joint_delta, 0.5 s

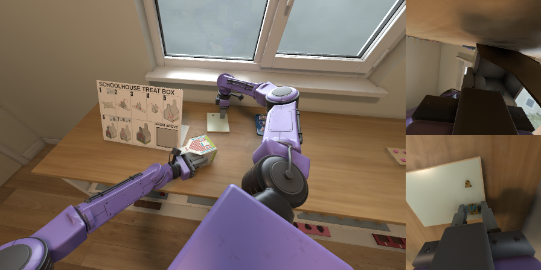R joints 101 79 60 61 -53 -88 -33, 444 -665 28, 0 0 -100, 62 -78 0, 34. L joints 81 -13 63 73 33 -28 63, 315 -331 67, -32 -91 -25, 94 -34 0, 6. Torso joints 668. Base. Head -51 49. Camera 99 -60 621, 42 -51 -75, -77 -63 0

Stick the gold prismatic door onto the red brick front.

R496496499493504503492466 L504496496497500499506494 B500500500
